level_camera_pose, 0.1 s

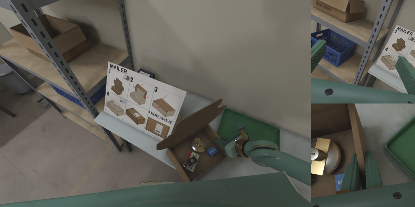R 303 633 243, -31 79 54, 87 0 49, 9. L -506 368 45, 6 10 99, 100 -6 -5, 110. Base. Camera 694, 0 81 59, 100 0 0
R576658311469579554587500549009 L373592261506510599600494495110 B500500500

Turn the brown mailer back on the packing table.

R576658309470578554588501547000
